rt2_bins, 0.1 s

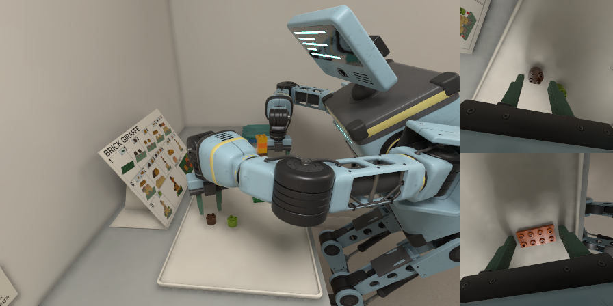R 377 -177 19, 0 0 -100, -100 -9 0, 76. L 593 192 60, -1 -1 -100, -93 -37 1, 44. Base. Camera 441 766 531, 13 -89 -44, -99 -12 -5

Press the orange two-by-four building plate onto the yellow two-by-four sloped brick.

0 128 128 128 128 128 128 78 128 128 128 128 128 128 154 128 128 128
